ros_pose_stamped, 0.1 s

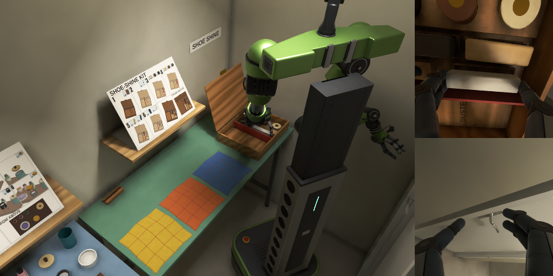R -139 -488 1092, -94 -16 -29, -32 27 91, 66, tips 0 -42 145, 12 41 147, -12 41 146. L 474 -88 904, -1 0 -100, -86 -50 1, 121, tips 0 68 146, 12 -69 147, -12 -70 147. Base. Camera -888 858 2240, 70 -29 -66, -38 -92 0
right_pose: {position: {x: -0.1392, y: -0.4885, z: 1.0917}, orientation: {x: 0.522, y: -0.609, z: -0.307, w: 0.512}}
right_gripper: {position: 0.0658}
right_thumb: {thumb_x: 0.0000, thumb_y: -0.0419, thumb_z: 0.1450}
right_index: {index_x: 0.0115, index_y: 0.0410, index_z: 0.1468}
right_middle: {middle_x: -0.0115, middle_y: 0.0408, middle_z: 0.1462}
left_pose: {position: {x: 0.4736, y: -0.0881, z: 0.9036}, orientation: {x: 0.867, y: -0.498, z: -0.002, w: 0.002}}
left_gripper: {position: 0.1209}
left_thumb: {thumb_x: 0.0000, thumb_y: 0.0685, thumb_z: 0.1463}
left_index: {index_x: 0.0115, index_y: -0.0694, index_z: 0.1465}
left_middle: {middle_x: -0.0115, middle_y: -0.0697, middle_z: 0.1467}
base: {forward: 0.0000, left: 0.0000, turn_left: 0.000}

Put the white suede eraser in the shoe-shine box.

right_pose: {position: {x: -0.1390, y: -0.4888, z: 1.0916}, orientation: {x: 0.522, y: -0.609, z: -0.307, w: 0.512}}
right_thumb: {thumb_x: 0.0000, thumb_y: -0.0425, thumb_z: 0.1450}
right_index: {index_x: 0.0115, index_y: 0.0410, index_z: 0.1469}
right_middle: {middle_x: -0.0115, middle_y: 0.0411, middle_z: 0.1462}
left_pose: {position: {x: 0.4738, y: -0.0884, z: 0.9008}, orientation: {x: 0.867, y: -0.498, z: -0.002, w: 0.002}}
left_gripper: {position: 0.1061}
left_thumb: {thumb_x: 0.0000, thumb_y: 0.0550, thumb_z: 0.1495}
left_index: {index_x: 0.0115, index_y: -0.0581, index_z: 0.1492}
left_middle: {middle_x: -0.0115, middle_y: -0.0600, middle_z: 0.1496}
